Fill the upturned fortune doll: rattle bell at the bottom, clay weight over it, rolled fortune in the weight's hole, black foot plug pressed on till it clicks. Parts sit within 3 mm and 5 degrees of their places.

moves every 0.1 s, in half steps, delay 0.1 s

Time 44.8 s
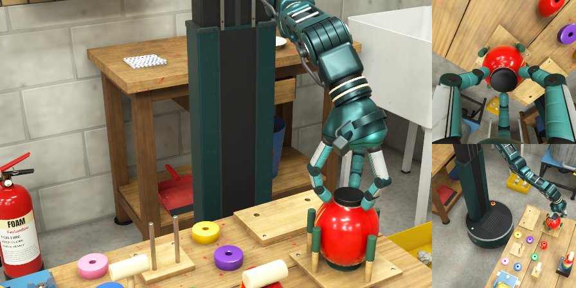C524 R552613452500600500443500582056t500464653i532518653m469518652e534548531

R501482502
hold
hold
hold
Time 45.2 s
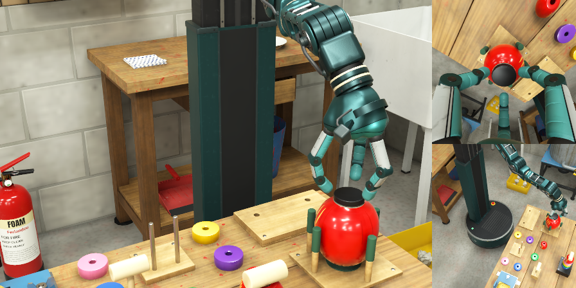C524 R552609452500600500443500582057t500463653i532518653m468518652e534549532

Rt500506500i495497500m505497500
Rt500511500i490494500m510494500
R500500500t500512500i489494500m510494500
Rt500511500i489494500m510494500
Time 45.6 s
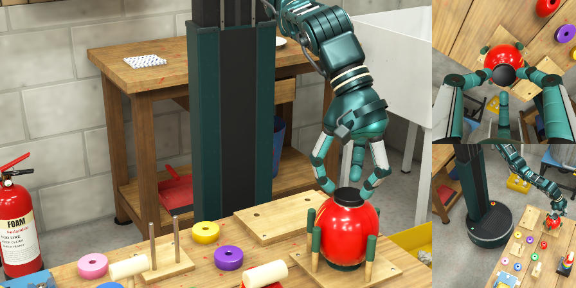C524 R552609452500600500443500582043t500471653i526515653m474515653e534549532

Rt500503499i496498499m504498499
Rt500507497i491495496m509495496
Rt500502500i498499500m503498500
Rt500505499i494497498m505497498
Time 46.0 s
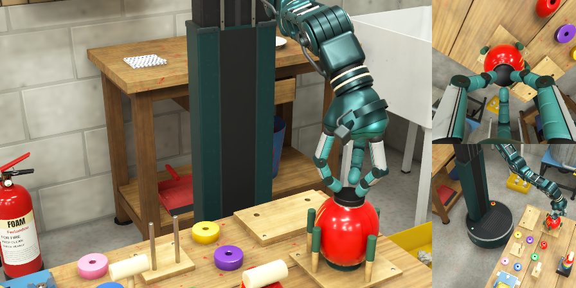C524 R552609452500600500443500582024t500479651i517510651m483510651e534549532

Rt500507498i491495496m508495497
Rt500499500i500500501m499500500
Rt500497502i504502503m497502503
R500502500i507504503
